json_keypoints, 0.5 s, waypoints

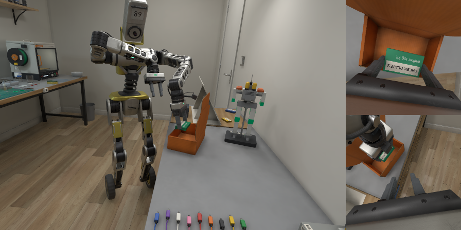R 434 35 233, 53 0 -85, 0 -100 0, 37. L 600 115 110, 19 17 -97, 69 -72 0, 93. Base. Camera 1433 -382 488, -84 44 -33, 44 89 6
{"right": {"points": [370.6, 34.6, 334.7, 434.2, 63.4, 233.0, 434.5, 6.1, 233.1]}, "left": {"points": [577.7, 93.9, 226.2, 639.0, 74.2, 110.3, 560.9, 155.6, 110.0]}, "base": [0.0, 0.0, 0.000]}

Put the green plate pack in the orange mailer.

{"left": {"points": [579.3, 94.3, 159.3, 637.9, 77.4, 43.3, 565.0, 153.3, 43.2]}}
